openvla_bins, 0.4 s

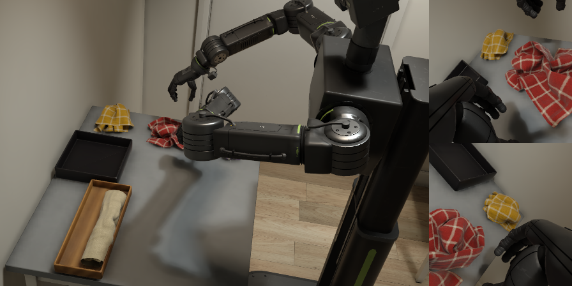R -104 -148 1759, -5 77 63, -100 -2 -6, 36, tips 12 15 104, 18 64 105, 3 64 105, -11 64 102, -23 66 92. L -62 -9 1614, -3 77 64, 92 27 -28, 37, tips 13 -15 105, 17 -64 105, 3 -64 105, -11 -65 103, -23 -66 92. Base. Camera 1111, 11 -77 -63

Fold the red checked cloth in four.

145 132 141 127 130 132 115 128 128 128 128 128 128 128 128 128 128 128 128 128 128 128 130 127 138 128 128 128 115 128 128 128 128 129 128 128 128 128 128 128 128 128 128 128 128 128 128
